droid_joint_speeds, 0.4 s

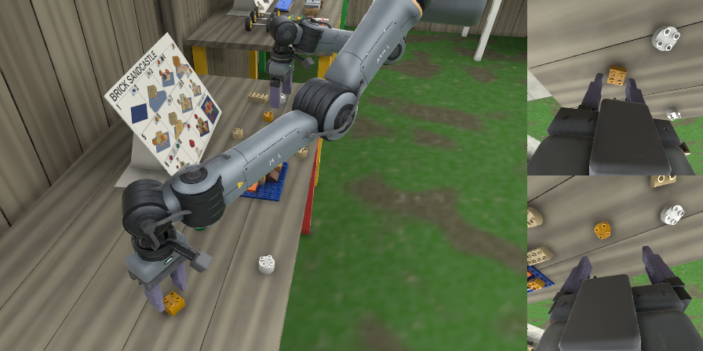R joints 10 -7 -40 97 3 -109 37, 390 38 80, 0 0 -100, 0 -100 0, 94. L joints 23 39 54 42 -24 -86 -53, 339 780 48, -1 0 -100, -25 -97 0, 43. Torso joints 426. Base. Camera 16 1117 660, 29 -73 -62, -93 -37 0

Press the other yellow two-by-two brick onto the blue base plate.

[0.00, 0.00, 0.00, 0.00, 0.00, 0.00, 0.00, 0.00, 0.00, 0.03, -0.03, -0.07, -0.05, 0.05, -0.09, 0.49, 0.000, 0.000, 0.000, 0.000]
